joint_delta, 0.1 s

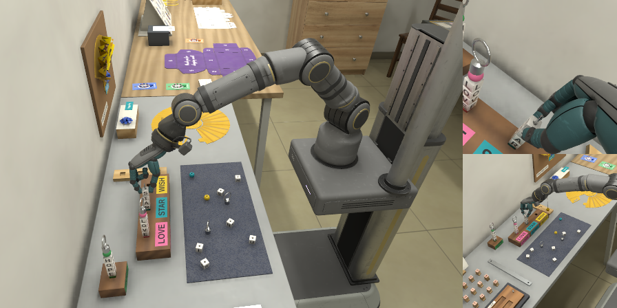R joints -26 39 -16 75 25 30 2, 633 192 93, -1 24 -97, 100 4 0, 3, tips 13 29 104, 13 52 105, 6 38 52. Torso joints 458. Camera 546 812 665, -15 -78 -60, -99 15 5

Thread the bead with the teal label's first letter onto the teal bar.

R500501500499500499500497t500508498i501491497m500500500
